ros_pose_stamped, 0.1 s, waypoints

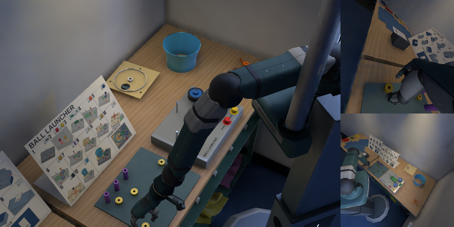R 29 608 895, 0 0 -100, -3 100 0, 30, tips 15 15 125, 15 78 125, 6 43 75. Base. Camera -683 785 2249, 63 -24 -74, -35 -94 0
pose: {position: {x: 0.0291, y: 0.6084, z: 0.8949}, orientation: {x: 0.013, y: -1.000, z: 0.002, w: 0.000}}
gripper: {position: 0.0305}
thumb: {thumb_x: 0.0149, thumb_y: 0.0152, thumb_z: 0.1245}
index: {index_x: 0.0153, index_y: 0.0781, index_z: 0.1251}
middle: {middle_x: 0.0064, middle_y: 0.0431, middle_z: 0.0746}
base: {forward: 0.0000, left: 0.0000, turn_left: 0.000}

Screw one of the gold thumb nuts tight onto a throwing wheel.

pose: {position: {x: 0.0293, y: 0.6079, z: 0.8917}, orientation: {x: 0.013, y: -1.000, z: 0.002, w: 0.000}}
gripper: {position: 0.0288}
thumb: {thumb_x: 0.0150, thumb_y: 0.0185, thumb_z: 0.1245}
index: {index_x: 0.0153, index_y: 0.0757, index_z: 0.1251}
middle: {middle_x: 0.0063, middle_y: 0.0432, middle_z: 0.0738}
base: {forward: 0.0004, left: 0.0000, turn_left: 0.000}
